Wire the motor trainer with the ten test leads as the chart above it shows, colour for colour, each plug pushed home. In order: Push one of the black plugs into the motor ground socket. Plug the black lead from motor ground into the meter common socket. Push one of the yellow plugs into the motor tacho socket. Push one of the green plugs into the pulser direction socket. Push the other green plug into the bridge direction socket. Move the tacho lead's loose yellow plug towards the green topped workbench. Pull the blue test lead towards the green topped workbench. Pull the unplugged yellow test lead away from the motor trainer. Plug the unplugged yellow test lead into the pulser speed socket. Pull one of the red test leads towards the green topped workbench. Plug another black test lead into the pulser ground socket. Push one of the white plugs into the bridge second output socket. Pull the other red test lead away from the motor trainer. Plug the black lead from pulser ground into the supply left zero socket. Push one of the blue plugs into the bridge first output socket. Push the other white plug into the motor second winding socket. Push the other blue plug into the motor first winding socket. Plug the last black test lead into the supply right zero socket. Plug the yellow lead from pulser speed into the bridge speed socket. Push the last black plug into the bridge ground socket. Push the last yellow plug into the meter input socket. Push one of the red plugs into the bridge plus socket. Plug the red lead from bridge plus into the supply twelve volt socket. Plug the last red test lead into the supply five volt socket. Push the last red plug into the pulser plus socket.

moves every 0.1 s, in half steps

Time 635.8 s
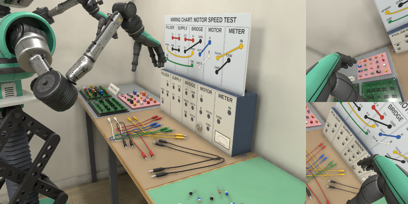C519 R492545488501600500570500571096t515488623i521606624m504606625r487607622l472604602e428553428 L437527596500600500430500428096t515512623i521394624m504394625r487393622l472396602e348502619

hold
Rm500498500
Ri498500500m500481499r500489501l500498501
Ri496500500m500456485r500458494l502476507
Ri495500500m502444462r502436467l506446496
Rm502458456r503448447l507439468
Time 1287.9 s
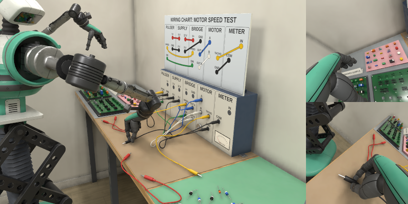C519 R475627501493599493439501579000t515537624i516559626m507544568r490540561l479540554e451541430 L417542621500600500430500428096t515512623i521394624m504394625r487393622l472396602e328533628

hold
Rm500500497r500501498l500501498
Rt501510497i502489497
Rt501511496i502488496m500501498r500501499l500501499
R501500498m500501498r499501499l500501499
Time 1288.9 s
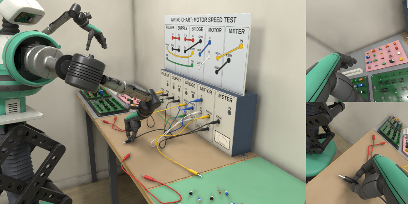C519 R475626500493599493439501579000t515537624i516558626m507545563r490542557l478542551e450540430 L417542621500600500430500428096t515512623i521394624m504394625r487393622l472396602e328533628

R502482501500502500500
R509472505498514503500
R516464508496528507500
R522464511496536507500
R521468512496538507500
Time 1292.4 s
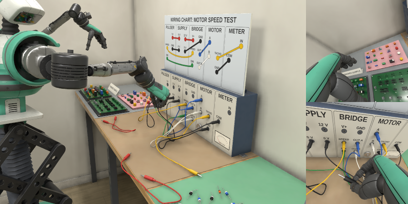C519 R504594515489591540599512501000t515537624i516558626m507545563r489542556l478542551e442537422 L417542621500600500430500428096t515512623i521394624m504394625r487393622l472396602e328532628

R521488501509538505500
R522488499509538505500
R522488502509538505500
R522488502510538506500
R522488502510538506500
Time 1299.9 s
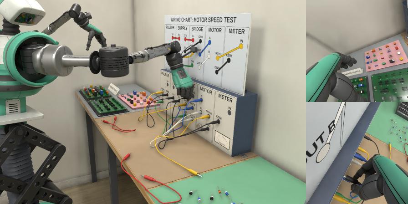C519 R535587522507591540541534415003t513535624i516561626m507545563r490543556l478542551e466537460 L418542621500600500430500428096t515512623i521394624m504394625r487393622l472396602e328533628

R484498492502488497500t500498500
R488498493501492498500
Rt501499500i500500499m500500502r500498502l500499501
R498500499502498501500m500499507r500499504l501497503
Rt502499500i500499499m499500505r500499504l500499503
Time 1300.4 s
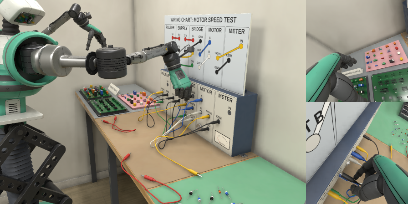C519 R533587521506591542545535418004t514533624i516562626m507544567r490541559l478540553e465537456 L417542621500600500430500428096t515512623i521394624m504394625r487393622l472396602e328533628

Rm499500503r500499507l501499505
Rt501503500i500497500m499500506r500499506l500499506
Rt500504500i500496500m500499506
Rt500504500i500495500
Rt500504500i500495500
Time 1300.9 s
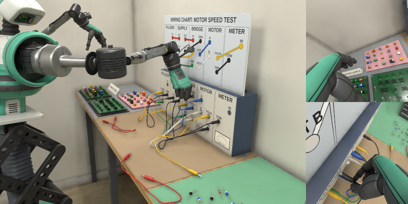C519 R533587521506591542545535418000t515537624i516558626m506543574r490540566l478539560e465537456 L417542621500600500430500428096t515512623i521394624m504394625r487393622l472396602e328533628

Rt500504500i500495500
Rt500501500i500499500
Rt501510497i502489496m500500499r500500499l501500499
Rt502520491i504479490m500500497r500500497l501500497
Rt504529487i506471485
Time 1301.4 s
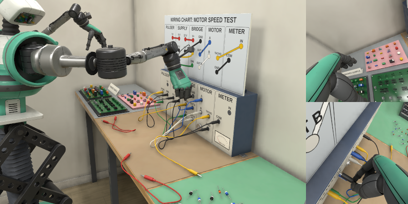C519 R533587521506591542545535418000t515539624i517555625m506543572r490540564l479539558e465537456 L417542621500600500430500428096t515512623i521394624m504394625r487393622l472396602e328533628

R502498501m500500497r500500497l501500497
Rt503527488i505472486m500500497r500500497l501501497
R504498505m500500497
R509496508m500500497r500500497l500500498
R513496510m500500497r500500497l500500498
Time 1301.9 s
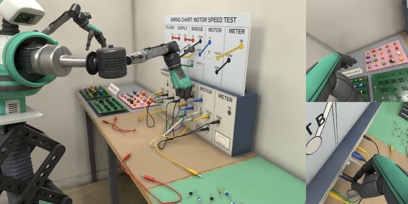C519 R533586521506591542545535418000t514540624i516555626m506544568r491540560l479540554e465537457 L417542620500600500430500428096t515512623i521394624m504394625r487393622l472396602e328533628

R514496511
R515496514m500500497r499501498l500501498
R517496515
R518496517
R518496517i506470485m500501498r500501499l500501499
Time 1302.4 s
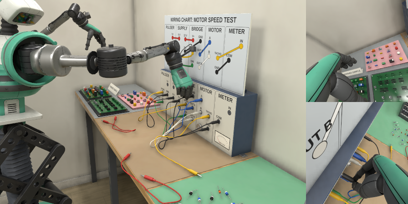C519 R535586522506591541544535417000t513541624i516556626m506544565r490541557l479540552e466537459 L417542620501600500430501428096t515512623i521394624m504394625r487393622l472396602e328533628

hold
R513496513
Rr500501499
R513496513502498497500
R512498512i506470485
R506498506t504517492i504478490m500500502r500500501l500500501
R500498500t503502498i501493496m500497504r500499503l500499503
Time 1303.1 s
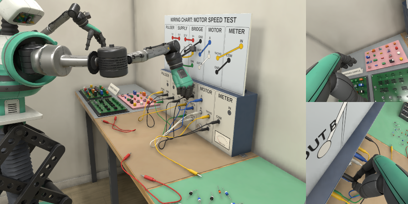C519 R535586522506591541545535417000t513541623i516557626m506545564r490542556l478541551e466537460 L417542620500600500430501428096t515512623i521394624m504394625r487393622l472396602e328533628

R497498498t502491501i500505499m500499509r500498508l500499505
R495498497t501490501i499507499r500499505l500499504
R490492494t501490501i499507500m500501505
R487488487t500495500m500500502r500500502l500500502
R486480485t500499500i500501500m500500502
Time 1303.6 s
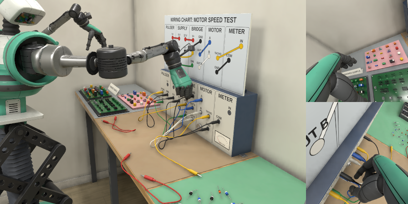C519 R534585522506591542545535418008t515530624i515563625m507544573r490541562l478540556e465537456 L417542621500600500430500428096t515512623i521394624m504394625r487393622l472396602e328533628

R486476480t500501500r500500502
R476476467i500499500r500500502l501500501
R461482451500502500500
R456488441496512500500l500500501
R460494439493524500500l500499501
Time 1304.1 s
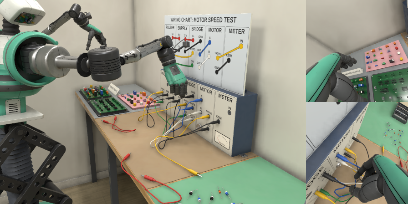C519 R526580511508591541543534416008t515530624i515563625m507544574r490540566l479540558e461537445 L417542621500600500430500428096t515512623i521394624m504394625r487393622l472396602e328533628

R470506438490532501500
R481516435489536503500
R492526435488538504500l501500501
R501530436488538504500
R505534438489538503500
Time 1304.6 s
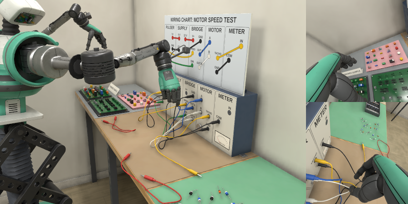C519 R522585495517594529514526405008t515530624i515563625m507544574r490540566l479539560e458537440 L417542621500600500430500428096t515512623i521394624m504394625r487393622l472396602e328533628

R505534438489538503500
R506532436490538506500
R506532436490538506500
R507534437490538506500
R507534437490538506500e506498506
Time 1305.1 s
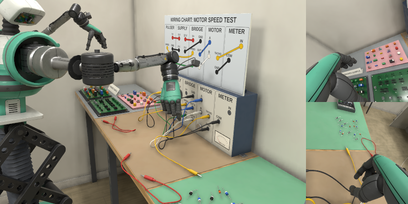C519 R524593478520597514481518403008t515530624i515563625m507544574r490540566l479539560e457539439 L417542621500600500430500428096t515512623i521394624m504394625r487393622l472396602e328533628

R507534437491538507500
R506532439491538507500
R506534439492538509500
R508534440492538509500
R508540440493538508500
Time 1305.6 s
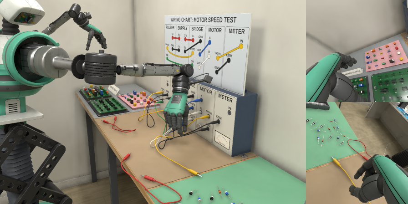C519 R525602461516599500449508415008t515530624i515563625m507544574r490540566l479539560e459540443 L417542621500600500430500428096t515512623i521394624m504394625r487393622l472396602e328533628

R506544443493538508500
R506548448495536509500
R503550453496530507500
R502550457497518505500
R501544463
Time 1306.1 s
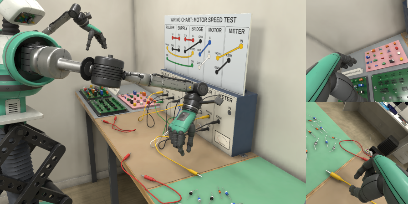C519 R526613449509599493427501431008t515530624i515563625m507544574r490540566l479539560e463544450 L417542621500600500430500428096t515512623i521394624m504394625r487393622l472396602e328533628

R502528478
hold
hold
hold
R510508487
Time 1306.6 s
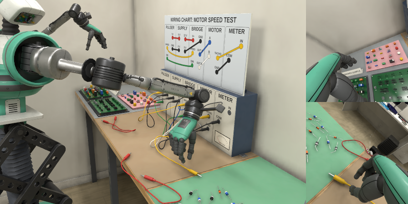C519 R526618445508599493427501432008t515530624i515563625m507544574r490540566l479539560e463546451 L417542621500600500430500428096t515512623i521394624m504394625r487393622l472396602e328533628

R522518476
R521530477
R513536487501498498500
R504532493
R501524498
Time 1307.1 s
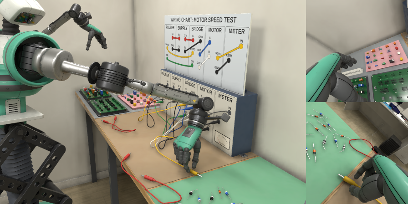C519 R530625441508599493427501431008t515530624i515563625m507544574r490540566l479539560e465551458 L418542621500600500430500428096t515512623i521394624m504394625r487393622l472396602e328533628

R500512500
hold
Rt500505499i500496499l500500499
Rt501511497i502490497m500500497r500500497l500500497
Rt501516495i502485495
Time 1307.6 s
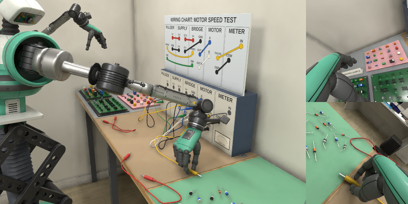C519 R530627441509599493427501431002t515535623i516560624m507544574r490540565l479539559e465552460 L417542621500600500430500428096t515512623i521394624m504394625r487393622l472396602e328533628

Rt501510497i502490497m500500497r500500497l501500497
Rt500503500i500498500m500500497r500500497l501500498
Rm500500497r500500497l501500498
Rm500500497r500500497l500500498
Rt500505499i500496499m500500497r500500497l500500498
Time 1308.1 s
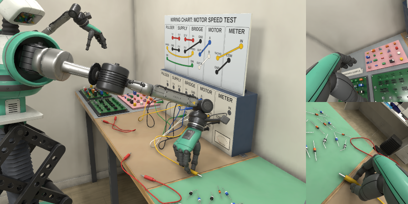C519 R530627441509599493427502431000t515536624i516558624m507544569r490540560l479540555e465552460 L417542621500600500430500428096t515512623i521394624m504394625r487393622l472396602e328533628

R500500500
Ri501495499m500500497r500501498l500501498
hold
hold
Rt501506498m500501498r499501499l500501499
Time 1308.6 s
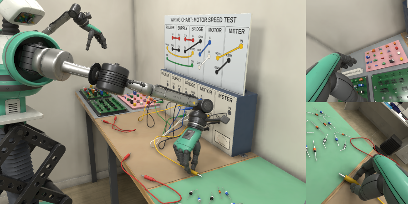C519 R530626441509599493427502431000t515536624i516558625m507544565r491541558l479540552e465552460 L417542621500600500430500428096t515512623i521394624m504394625r487393622l472396602e328533628

hold
hold
Ri500494498r500502499
hold
hold
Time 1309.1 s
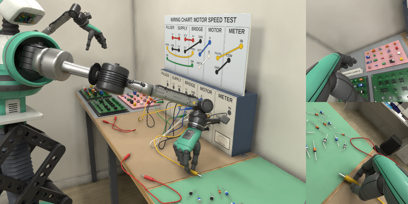C519 R530626441509599493427502431000t516536623i516558625m507545563r490543556l478541552e465552460 L417542621500600500430500428096t515512623i521394624m504394625r487393622l472396602e328533628

Rt501508498i501492498
R500498500
hold
R500496500t501509497i502491497m500500499
R500494500
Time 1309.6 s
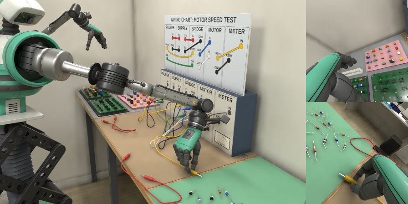C519 R530626441509599493427502431000t516537624i516558625m507545563r490543556l478541551e465552459 L417542621500600500430500428096t515512623i521394624m504394625r487393622l472396602e328533628

R500492500
R500486500
R498480499498498499500
R495468504495488497500
R490458508494476494500
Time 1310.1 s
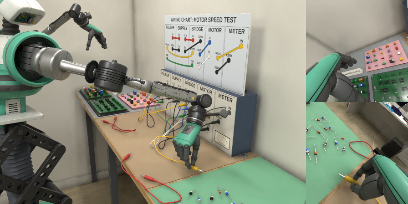C519 R530621441510599491431501427000t516537623i517558625m507545562r490543556l478541551e464548455 L418542621500600500430500428096t515512623i521394624m504394625r487393622l472396602e328533628

R492452514496468491500
R496452519498464487500
R502454524500462488500
R505458524502462489500
R506458525503462488500
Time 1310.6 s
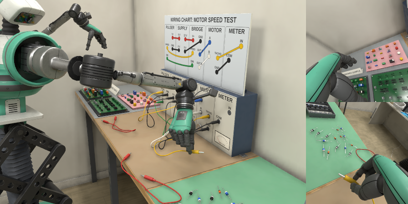C519 R530609447522597496458506409000t516537623i517558625m507545562r490543556l478541551e457541439 L417542621500600500430500428096t515512623i521394624m504394625r487393622l472396602e328533628

R506458525503462488500
R507458523503464488500
R508462521504464489500
R511466521507464488500
R513470517509462489500
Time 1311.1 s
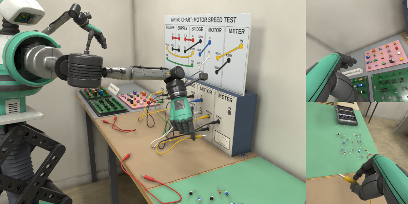C519 R533600453532594509490512401000t516537623i517558625m507545562r490543556l478541551e450538430 L417542621500600500430500428096t515512623i521394624m504394625r487393622l472396602e328533628

R517472515509462489500
R518472513512464488500
R517474515512464488500e474502473
R518476513512464488500e474504473
R520476514511464490500
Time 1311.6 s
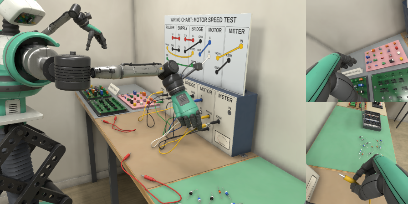C519 R538593457535589528524521405000t516537623i517558625m507545562r490543556l478541551e444538423 L417542621500600500430500428096t515512623i521394624m504394625r487393622l472396602e328533628

R522474513513464489500
R529480515516468489500
R537482515522472487500
R544484517523476488500
R542488511522480490500
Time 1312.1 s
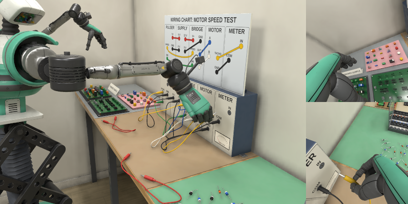C519 R546588462534579551549531419000t516537623i517558625m507545562r490543556l478541551e441538421 L417542621500600500430500428096t515512623i521394624m504394625r487393622l472396602e328533628

R528492507516488493500
hold
hold
hold
Rt502508498i501490497r500500499l500501499
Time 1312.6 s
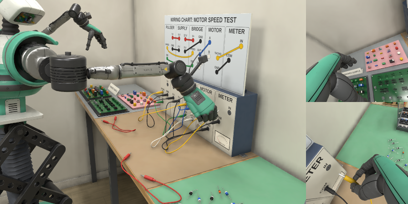C519 R549587463534576556553534422000t516537623i517558625m507545562r490543556l478541551e441538421 L417542621500600500430500428096t515512623i521394624m504394625r487393622l472396602e328533628

hold
hold
R498500499
hold
hold
R500500500
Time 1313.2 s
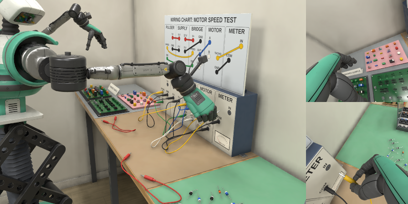C519 R549587463534576556553534422000t516536624i516557625m507545562r490543556l478542551e441538421 L417542621500600500430500428096t515512623i521394624m504394625r487393622l472396602e328533628

R502500501499500502500
R510498503494500510500
R518496506488498521500
R524496510485498526500
R525496513482498526500
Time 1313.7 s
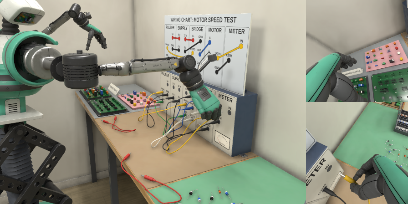C519 R552587464522584550549535420000t516536624i516557625m507545562r490543556l478542551e448538427 L417542621500600500430500428096t515512623i521394624m504394625r487393622l472396602e328533628

R523496512481498528500
R523494509482498526500
R524496510490498517500
R523498512495498509500
R520500510
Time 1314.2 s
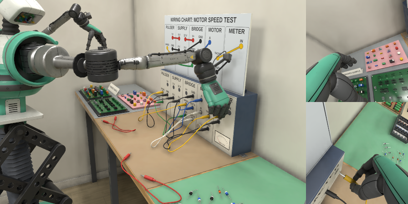C519 R557587466506591541545534418000t516536624i516557625m507545562r490543556l478542551e460537443 L418542621500600500430500428096t515512623i521394624m504394625r487393622l472396602e328533628

R515498506
R510498503
R503498502499502497500
R500500500
Rt500510497i501490496
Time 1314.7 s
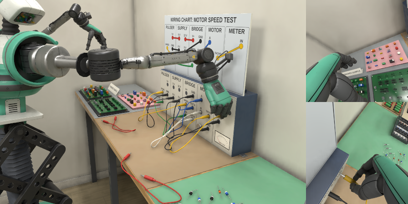C519 R559587467507591541544534417000t516536624i516557625m507545562r490543556l478542551e461537446 L417542621500600500430500428096t515512623i521394624m504394625r487393622l472396602e328533628

hold
hold
R502498501
R503498502
R503500502502506497500
